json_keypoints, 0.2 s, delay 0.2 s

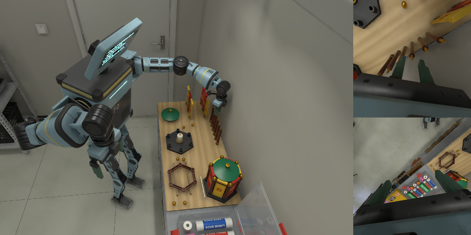R 378 -453 593, 0 0 -100, 0 100 0, 110. L 606 366 205, 0 0 -100, 27 96 0, 32. Base. Camera 733 -779 1273, -24 65 -72, 92 39 4
{"right": {"points": [378.5, -452.9, 712.6, 378.2, -518.0, 592.6, 378.4, -388.0, 592.5]}, "left": {"points": [606.6, 365.8, 324.7, 613.5, 390.8, 204.7, 599.5, 340.3, 204.8]}, "base": [0.0, 0.0, 0.000]}

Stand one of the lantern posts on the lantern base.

{"right": {"points": [378.8, -452.9, 712.4, 378.4, -517.9, 592.4, 378.6, -387.9, 592.3]}, "left": {"points": [605.8, 365.2, 298.9, 612.9, 390.4, 178.9, 598.8, 339.8, 178.9]}, "base": [-0.1, 0.0, 0.000]}
